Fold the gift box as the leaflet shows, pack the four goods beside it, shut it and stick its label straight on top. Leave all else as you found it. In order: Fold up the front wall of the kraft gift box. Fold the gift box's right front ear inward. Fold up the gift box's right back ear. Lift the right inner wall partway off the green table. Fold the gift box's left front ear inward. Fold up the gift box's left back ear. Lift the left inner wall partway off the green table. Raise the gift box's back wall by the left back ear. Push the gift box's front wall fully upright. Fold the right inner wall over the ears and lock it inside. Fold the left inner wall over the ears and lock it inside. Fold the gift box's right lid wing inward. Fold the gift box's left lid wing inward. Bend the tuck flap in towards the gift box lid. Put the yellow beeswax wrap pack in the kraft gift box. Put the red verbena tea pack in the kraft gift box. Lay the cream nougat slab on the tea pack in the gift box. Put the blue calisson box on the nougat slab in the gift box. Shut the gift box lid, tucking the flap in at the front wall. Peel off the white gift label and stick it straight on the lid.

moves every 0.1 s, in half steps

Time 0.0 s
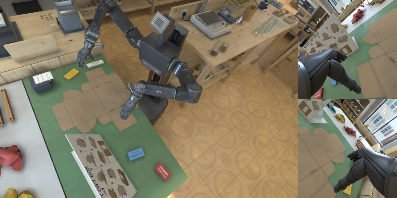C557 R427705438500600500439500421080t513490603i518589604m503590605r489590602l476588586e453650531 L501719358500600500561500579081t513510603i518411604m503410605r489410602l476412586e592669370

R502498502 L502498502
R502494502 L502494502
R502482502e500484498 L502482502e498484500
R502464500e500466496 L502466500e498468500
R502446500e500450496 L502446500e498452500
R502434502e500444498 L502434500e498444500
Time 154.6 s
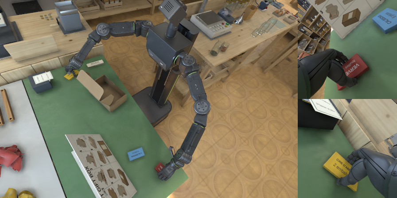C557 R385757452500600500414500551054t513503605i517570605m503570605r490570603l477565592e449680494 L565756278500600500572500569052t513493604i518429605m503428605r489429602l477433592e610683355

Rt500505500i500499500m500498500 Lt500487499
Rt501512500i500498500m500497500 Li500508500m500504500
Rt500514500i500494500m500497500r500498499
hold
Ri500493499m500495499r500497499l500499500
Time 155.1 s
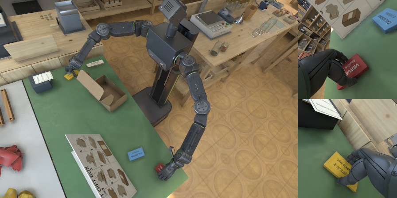C557 R385757452500600500414500551052t514505605i518569606m503569606r490568602l477566592e449680494 L565756278500600500572500569050t513492604i518430605m503429605r489430602l477433592e610683355

hold
R502490504r500498500 L500488502
R502472504m500496499r500498500 L500470502
R502450504e494468506 L502448504
R500432504 L502430504
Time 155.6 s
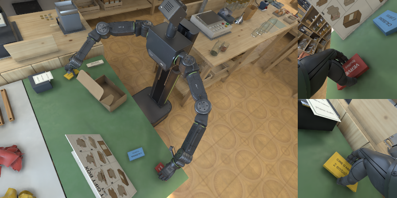C557 R385754452500600500414500551051t513504605i518568605m503568605r489568602l477565592e448678495 L565753278500600500572500569050t513492604i518430605m503429605r489430602l477433592e611681355

R500428504 L502426504
R502434502 L500432504
R502450502 L500448502
Rt498513499m500497500
L500484502
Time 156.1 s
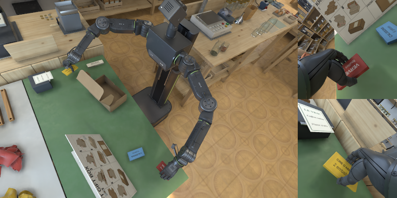C557 R385742452500600500414500551051t513504605i518568605m503568605r489568602l477565592e448671498 L565742278500600500572500569050t513492604i518430605m503429605r489430602l477433592e615676356

R500494502
hold
hold
hold
R526484509500492500500
R554470517500482500500t501512500m500496499
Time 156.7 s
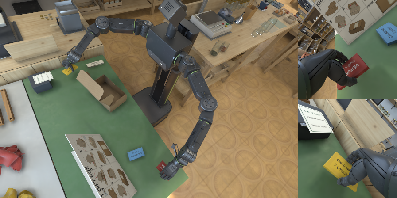C557 R385742452500600500414500551051t512505605i518568605m503568605r489568602l477565592e448670499 L565741278500600500572500569050t513492604i518430605m503429605r489430602l477433592e616676356

R587452524500470500500
R611444528500462500500e504446602
R624446519500456500500
R628454507500450498500
R626466491500448498500
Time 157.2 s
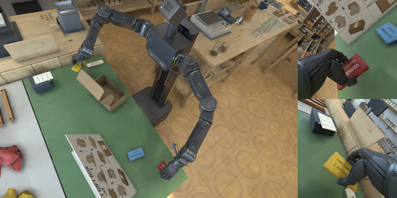C557 R405732455499600500404499527051t513504605i518568605m503568605r489568602l477565592e448661518 L565741278500600500572500569050t513492604i518430605m503429605r489430602l477433592e616676356

R622476477500448498500
R617486467500448498500e506484518
R615492462500446498500 Le496494500
R613496458500446498500
R611498456500446498500
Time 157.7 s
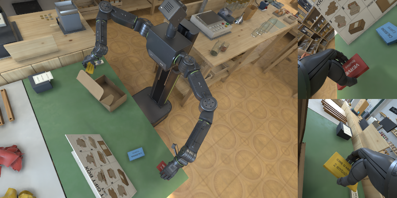C557 R426729450499600500400499496051t513504605i518568605m503568605r489568602l477565592e450658523 L565742278500600500572500569050t513492604i518430605m503429605r489430602l477433592e615676356

R611500454500448498500
R609500454500448498500
R607500452500448498500
R601500450500446498500e497492458
R589498444498446498500e499490452
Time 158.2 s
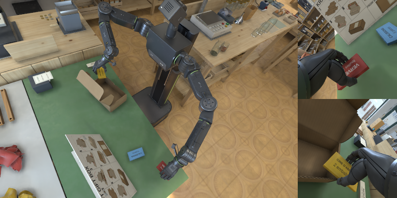C557 R448729439500600500409500458051t513504605i518568605m503568605r489568602l477565592e449657517 L565741278500600500572500569050t513492604i518430605m503429605r489430602l477433592e615676356

R571500438498446498500e499490452
R540504425498448500500e499494446
R508514414500450500500
R488542420500460500500
R479570436498472500500
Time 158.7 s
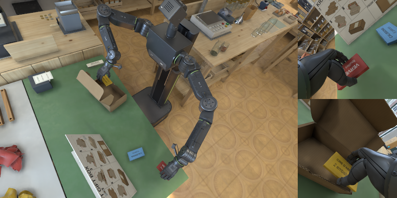C557 R457730426500600500426500432051t513504605i518568605m503568605r489568602l477565592e449657507 L565741278500600500572500569050t513492604i518430605m503429605r489430602l477433592e615676356

R479592458498484500500
R483602476e495564460
R490594488t499513500i500495500e497558468
R494582494e499550472
R496566498e501542476
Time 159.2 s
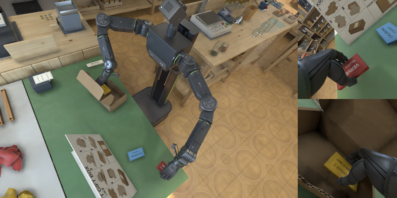C557 R453749419500600500433500425051t513505605i518569605m503568605r489568602l477565592e448667499 L565741278500600500572500569050t513492604i518430605m503429605r489430602l477433592e615676356

R498552500
R498536502
hold
R500508504
hold
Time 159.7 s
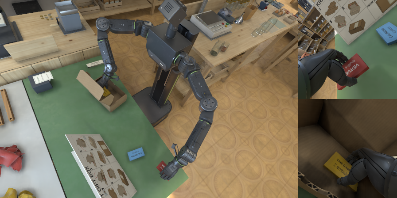C557 R453756418500600500433500425051t513505605i518569605m503568605r489568602l477565592e448672497 L565741278500600500572500569050t513492604i518430605m503429605r489430602l477433592e616676356

hold
Rt499509500i500495500m500497500 L501486530
R500496504t500503500i500498500m500499500r500499500 L501474558
R500474504t500499500i500501500m500501500r500501500l500501500 L500458592500498500500
R502446504t500499500i500502500m500501500r500502500l500502500 L498450614
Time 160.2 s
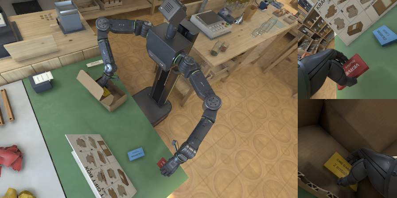C557 R453755418500600500433500426053t513503605i518569605m503569605r489568602l477565592e448671498 L565739284500600500572500569050t513492604i518430605m503429605r489430602l477433592e623674359

R504412506t500499500i500502500m500502500r500503500l500503500e500444520 L491448630
R508388514t500498500i500503500m500503500r500503500l500503500e503428530 L481450636500498500500
R521378528500494500500t500494500i500507500m500507500r500507500l500507500e505422546 L467458637
R531384547500486500500t500495500i500509500m500509500r500510500l500510499e507430566 L453466635500498500500
R546414573500474500500t500498500r500508500l501509498e506454596 L439478633
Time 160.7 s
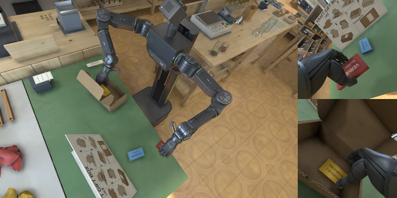C557 R455736422500600500435499424065t513498605i518576606m503576605r489576602l476574592e448659505 L561730309500600500571500570050t513492604i518430605m503429605r489430602l477433592e638674368

R552448595500462500500t500501500i500503500e507494622 L427486630
R542476609502454498500l500503499e511522644 L421492626500498502500
R526490613502450498500e521544658 L417494624
R506496614500450498500e537554659 L415496624
R490500612500448500500l500502499e551556657 L415498622
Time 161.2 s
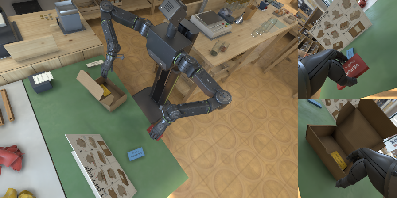C557 R462729439500600500456500410068t513499605i518579606m503579605r489580602l477579590e451662532 L548729331500600499570500571050t513492604i518430605m503429605r489430602l477433592e636673366

R476502611500448500500e563556651 L415498622502498500500
R466502609500448500500 L417498620
R460500607500450500500 L417498620e397476454
R456500605500450500500 L417500620e383474456
R454500605498450500500 L417500620500498502500
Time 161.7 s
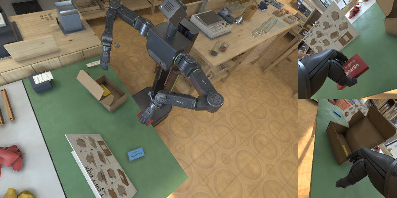C557 R456729462500600501492501400068t513499605i518579606m503579605r489580602l477578590e464671558 L529729356500600500569500572050t513492604i518430605m503429605r489430602l477433592e619669357

R454500603498448500500 L417500622
R452502601498448500500 L417498622e338466481
R450506597500448500500 L417498622e324444498
R440516587500448500500 L417498620e314424518
R428526576500448500500 L415498618500498500500e309414542
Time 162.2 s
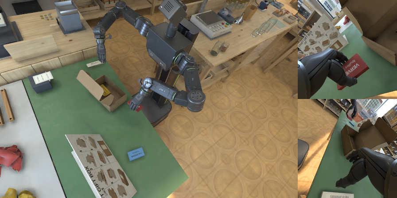C557 R446730481500600500525500403068t513499605i518579606m503579605r489580602l477578590e473676567 L512729380500600500569500573050t513492604i518430605m503429605r489430602l477433592e587662354

R415542552500452500500 L410498612e313410566
R407554530500458500500 L406498604e324414588
R412554510500466502500 L394498588500498500500e346438591
R428546500500474502500 L385500570e368464589
R454530497 L379508549e390498576
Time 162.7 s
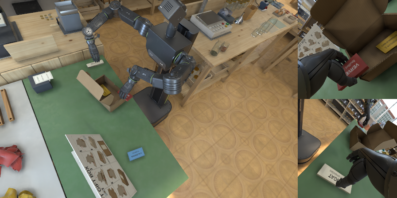C557 R429740487501600499551499414068t513499605i518579606m503579605r489580602l477578590e463672556 L492729399501600499568500574050t513492604i518430605m503429605r489430602l477433592e554647368

L381520529502498502500e407524562
L404546512e427546544
L432572499e443562529
L460592493e460576513
L478600488e476592499
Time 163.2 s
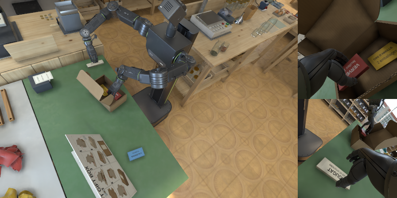C557 R426742487501600499554499416068t513499605i518579606m503579605r489580602l477578590e461671553 L474738402501600500567499574050t513492604i518430605m503429605r489430602l477433592e539655377

L492590490e486588494
L498578492e492578494
Re500506498 L502562494i499508499m500502500r501503500e496568492
L504550496e502564492
L504534498e504548494
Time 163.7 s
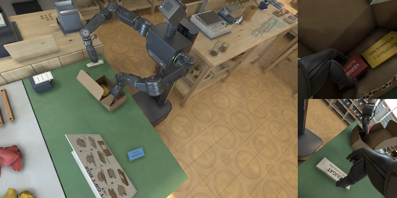C557 R426742487501600499553499416068t513499605i518579606m503579605r489580602l477578590e461672553 L473753401500600500567500574050t513492604i517430605m503429605r490431602l477433592e538669376

Le506530494
R504498500500498502500
hold
hold
hold
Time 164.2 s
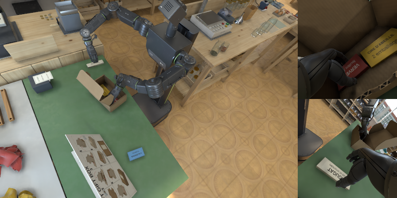C557 R426742487500600499554500416068t513499605i518579606m503579605r489580602l477578590e461672553 L473755401500600500567500574050t513493604i517430605m503430605r490431602l477433592e538673375

hold
hold
R502498498
R504496496
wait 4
L502500500
hold
hold
hold
R502498500 L502498500
hold
hold
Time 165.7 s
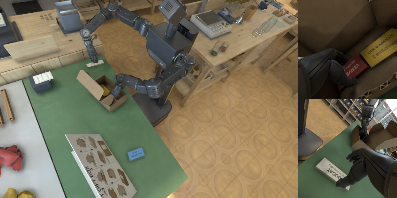C557 R426742487500600499554500416068t513499605i518579606m503579605r489580602l477578590e461672553 L472755401500600500567500574050t513493604i517430605m503430605r490431603l477433592e538673375

hold
Lt501491500i501505500m500501500r500502500
Lt500497500i500501500r500501500
Lt500501500i500499500m500499500r500499500l500499500
Lt500501500i499499500m500498500r500498500l500498500
Lt500502500i500498500m500497500r500497500l500497500
Lt500502500i500497500m500497500r500497500l500497500
Lt500506500i500493500m500494500r500493500l500493499
Lm500494500r500493500l500492499
Lt500504500i501496500
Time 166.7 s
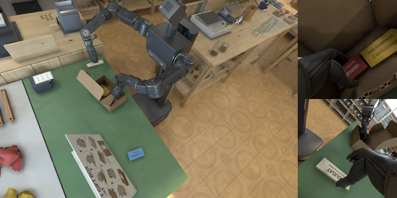C557 R426742487500600499554500416068t513499605i518579606m503579605r489580602l477578590e461672553 L472755401500600500567500574064t513499604i517423605m503423605r490423603l477425591e538672375

Lt500501500
L504494500l500498499
L504474500
L506446500
L508412504
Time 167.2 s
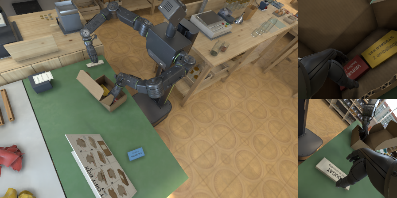C557 R426742487500600499554500416068t513499605i518579606m503579605r489580602l477578590e461672553 L473752401500600500567500574066t513500604i518422605m503421605r490421603l477423591e539671375

L518388510500498500500e518426492
L536378511500492500500e524402495
L562386509500484500500e526378507
L594418496500472498500e532372513
L618452477500462498500e536378519
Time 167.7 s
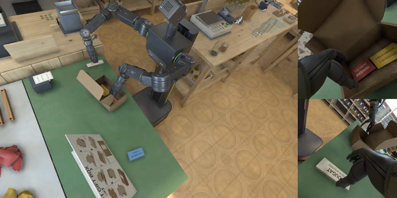C557 R426742487500600499554499416068t513499605i518579606m503579605r489580602l477578590e461672553 L480731402499600500562500579066t513500604i518422605m503421605r490421603l477423591e544652374

L621478445500454498500e548406505
L614492414500452498500e564440483
L598498388500454498500e575470462
L585500374500458498500e583488454
L577500368500460498500e587498452
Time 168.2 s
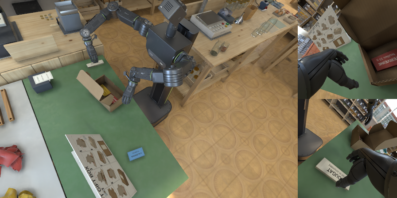C557 R426742487500600499554499416068t513499605i518579606m503579605r489580602l477578590e461672553 L500729387499600500536500593066t513500604i518422605m503421605r490421603l477423591e557639370

L573500366498460498500e589502454
L571500364498460500500e587508460
L569500364498462500500e591520458
L567500363500462500500e589524462
L569500362500462500500e579524470
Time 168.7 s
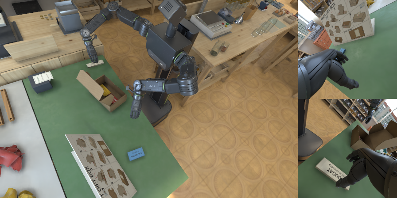C557 R426742487500600499554499416068t513499605i518579606m503579605r489580602l477578590e461672553 L513728361500600500511500599066t513500604i518422605m503421605r490421603l477423591e575641362

L569502362500462500500
L567502365498462500500
L559506363498462500500
L549512361498462498500e534544481
L533524357498464498500e510554482
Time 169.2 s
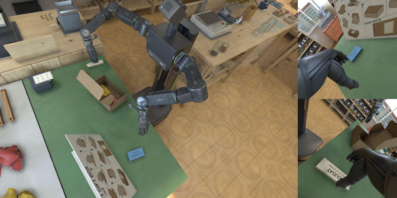C557 R426742487500600499554500416068t513499605i518579606m503579605r489580602l477578590e461672553 L525729334500600501486499599066t513500604i518422605m503421605r490421603l477423591e587646357

L515536360498466500500e486570480
L497548366498468500500
L481554378498472500500e436578491
L478552398498478500500e432578495
L478542422498484502500
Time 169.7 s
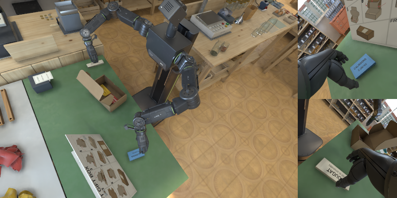C557 R426742487500600499554500416068t513499605i518579606m503579605r489580602l477578590e461672553 L525737310500600501467499594066t513500604i518422605m503421605r490421603l477423591e581660355

L485528452498490502500
hold
hold
L500502498
hold
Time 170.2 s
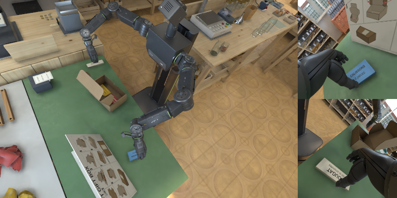C557 R426742487500600499554500416068t513499605i518579606m503579605r489580602l477578590e461672553 L522741302500600500462500592066t513500604i518422605m503421605r490421603l477423591e576665355

hold
R500520502t500502500i500497500m500497500r500497500l499498501 L500522502t500503500i500497500m500497500r499497500l499495498
R498542504t500504500i500496500m500495500r500495500 L498542502500502500500
R496560504i500496500 L498558504e488546500
R496566504t500503500 L498562502
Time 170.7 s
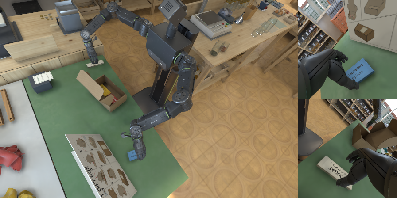C557 R425747487500600499554499416061t513502605i518576605m503575605r489576602l476577591e460673552 L522746302500600500462500593072t513503604i518419605m503418605r489418603l476419589e575668355

R498562502t500506500i500497500m500498500 L500560502
R502552502t500500499i500499500m501500500 L502552502
R502534502t500504500i500498500m500499500 L502536502
R504518502t500498500i500501500m500501500
hold
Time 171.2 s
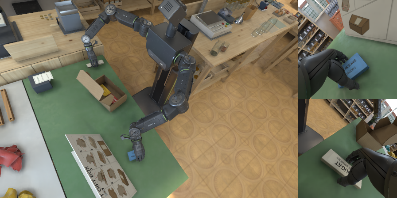C557 R425756487500600499554499416056t513505604i518574605m504574605r489575602l476577591e458675548 L522755303500600500462500593072t513503604i518419605m503418605r489418603l476418589e573675355

Ri500501500
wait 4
L504498500
L506500498
hold
L504500498
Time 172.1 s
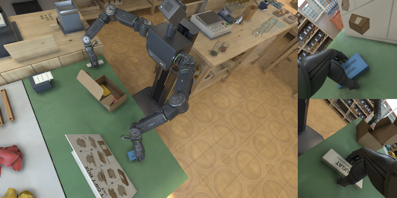C557 R425756487500600499554500416058t513504605i518575606m503575605r489575602l476576591e458675548 L522756302500600500462500593072t513503604i518419605m503418605r489418603l476418589e573675355

hold
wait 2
Rt500504500i500496500m500495500r500495500l501495500 Lt500495500i500506500m500505500r500504500l500504502
hold
Ri500496500m500495500r500495500l500495500 Lt500495500i500506500l500504502
Rt500504500i500496500m500495500r500495500l500495500 Lt500495500i500506500m500505500r500504500l500505501
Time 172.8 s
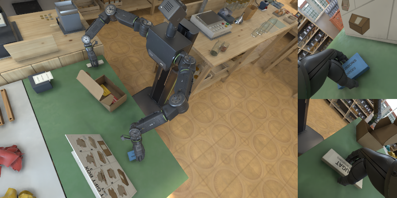C557 R425756487500600499554500416051t513507605i518571606m503570605r489570602l477571591e458675548 L522756302500600500462500593062t513499605i518424605m503423605r489422603l476422591e573675355

Rt500504500i500495500m500495500r500495500l500494500 Lt500495500i500506500m500505500r500504500l500505501
Rm500495500r500495500l500494500 Lt500495500i500506500m500505500l500505501
Rt500504500i500495500m500495500r500495500l500495500 Lt500495500i500506500m500505500r500504500l500506500
Rt500504500i500495500m500495500r500495500l500495500 Lt500501500i500501500m500505500r500504500
Rt500504500i500495500m500495500r500495500l500495500 Lt500501500m500505500r500504500l500504500
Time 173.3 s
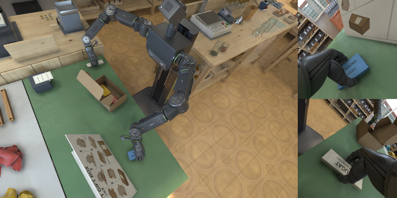C557 R425756487500600499554500416040t513512605i518565606m503564605r489564602l477564592e458675548 L522756302500600500462500593052t513495604i518430605m503429605r489427603l477430592e573675355

Rt500501500i500494500m500497500r500495500l500495500 Lt500498500i500501500m501500500r500506500l500503500
Ri500499500m500499500r500499500 Lt500491500i500504500r500507500l500502500
Rt500506499i500498499m500499499r500499500 Lt500486500i500506500m500500499
Rt500512498i500497499m500498499r500499500 Lt500485499m500503499r500501499
Rt500514498i500494499m500497499 Li500507499r501502499
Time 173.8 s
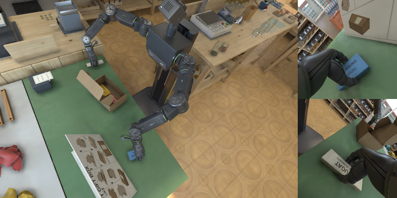C557 R425756487500600499554500416036t513513605i518562605m503562605r489561603l477558592e458675548 L522756302500600500462500593051t513494605i518431605m503430605r489431603l477434592e573675355

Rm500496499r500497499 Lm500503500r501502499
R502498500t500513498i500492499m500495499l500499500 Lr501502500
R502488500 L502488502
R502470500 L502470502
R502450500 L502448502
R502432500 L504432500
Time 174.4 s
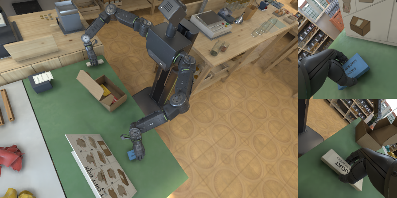C557 R425753487500600499554500416035t513514605i518561605m503561605r489560602l477557592e458675550 L522753302500600500462500593050t513493604i518431605m503430605r490430602l477434592e574674355

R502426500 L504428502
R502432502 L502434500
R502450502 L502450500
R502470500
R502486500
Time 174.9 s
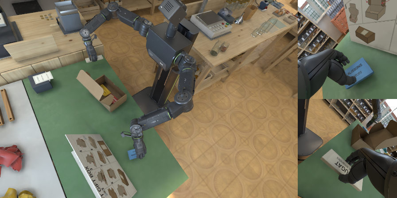C557 R425742487500600499554500416035t513514605i518561605m503561605r489560602l477557592e461673553 L522742302500600500462500593038t513485604i518436604m503432605r490432602l477434592e577668354

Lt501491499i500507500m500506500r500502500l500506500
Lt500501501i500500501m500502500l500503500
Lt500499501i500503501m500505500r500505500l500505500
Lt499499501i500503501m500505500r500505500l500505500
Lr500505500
